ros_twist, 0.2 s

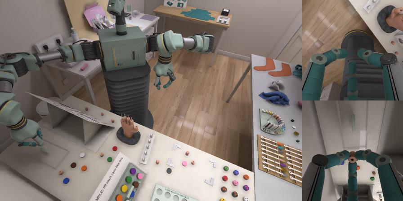R 482 -516 179, -1 0 -100, -25 97 0, 13, tips 0 -15 146, 12 7 146, -13 7 146. L 425 108 322, 0 0 -100, 55 -83 0, 23, tips 0 20 146, 17 -10 146, -17 -10 146. Base. Camera 956 -174 844, -62 27 -73, 35 94 6

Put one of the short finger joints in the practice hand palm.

right_twist: {linear: {x: 0.069, y: 0.207, z: 0.112}, angular: {x: 0.05, y: -0.01, z: 0.54}}
right_gripper: {position: 0.000}
right_thumb: {thumb_x: 0.000, thumb_y: 0.000, thumb_z: 0.000}
right_index: {index_x: 0.000, index_y: 0.000, index_z: 0.000}
right_middle: {middle_x: 0.000, middle_y: 0.000, middle_z: 0.000}
left_twist: {linear: {x: 0.000, y: 0.000, z: 0.000}, angular: {x: 0.00, y: 0.00, z: 0.00}}
left_gripper: {position: 0.023}
left_thumb: {thumb_x: 0.000, thumb_y: 0.000, thumb_z: 0.000}
left_index: {index_x: 0.000, index_y: 0.000, index_z: 0.000}
left_middle: {middle_x: 0.000, middle_y: 0.000, middle_z: 0.000}
cmd_vel: {linear: {x: 0.000, y: 0.000}, angular: {z: 0.00}}
